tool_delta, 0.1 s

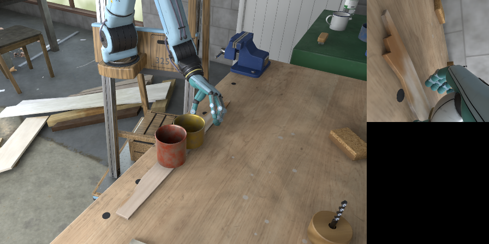R 71 560 768, -18 79 -58, 90 -10 -42, 66, tips 15 7 124, 21 87 126, 4 88 125, -12 88 122, -27 90 109. Camera 578, 0 60 80, 100 0 0

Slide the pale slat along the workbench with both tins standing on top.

R503499505t500500500i500500500m500500500r500500500l500500500
